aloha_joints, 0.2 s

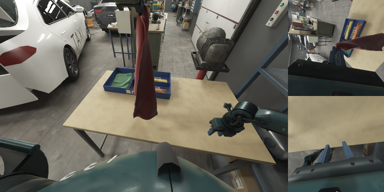R joints 74 65 -100 110 -109 67 45, 413 -304 112, 9 0 -100, 9 -100 1, 40. L joints 121 31 -73 112 72 -101 -14, 463 88 603, 82 0 -57, -57 0 -82, 4. Torso joints 496. Base. Head 10 45. Camera 109 14 626, 70 12 -71, 17 -98 0
[2.115, 0.539, -1.276, 1.952, 1.261, -1.759, -0.240, 0.04, 1.296, 1.127, -1.744, 1.916, -1.910, 1.163, 0.783, 0.36, 0.496, 0.000, 0.000, 0.000, 0.174, 0.785]

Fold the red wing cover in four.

[2.116, 0.539, -1.276, 1.953, 1.260, -1.759, -0.241, 0.02, 1.296, 1.128, -1.744, 1.916, -1.910, 1.163, 0.783, 0.36, 0.496, 0.000, 0.000, 0.000, 0.174, 0.785]
